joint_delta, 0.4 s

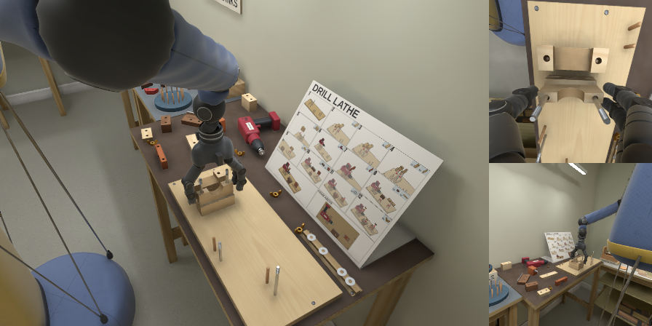R joints 84 68 -117 116 -62 -16 138, 549 -458 87, 0 0 -100, 100 -7 0, 116, tips 0 -70 177, 15 69 178, -15 69 178. Torso joints 939. Base. Camera 244 -1098 749, 41 66 -63, 85 -53 0

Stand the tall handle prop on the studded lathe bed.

R561510509537443532521495t500502500i500498500m500498500 T498 B500500500
